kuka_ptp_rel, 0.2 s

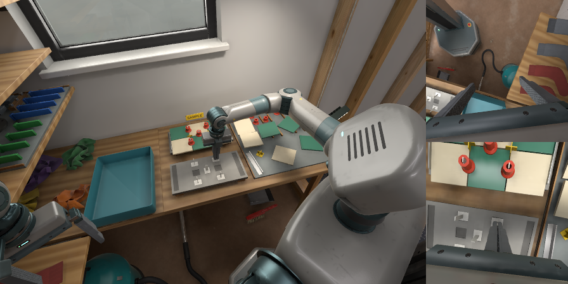R joints 83 31 -84 106 -101 91 102, 599 -114 67, 10 1 -100, -46 -88 -6, 1. L joints -5 120 16 112 121 -88 27, 435 479 315, 0 0 -100, 0 100 0, 128. Torso joints 609. Base. Camera 88 289 817, 56 -43 -70, -65 -75 -6

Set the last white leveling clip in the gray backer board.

R: PTP_REL {A1 0.09, A2 -0.89, A3 0.12, A4 -2.49, A5 2.06, A6 0.99, A7 -1.52}
R: GRIP(0.3)
L: PTP_REL {A1 0.05, A2 0.00, A3 0.00, A4 0.04, A5 0.01, A6 -0.02, A7 0.03}
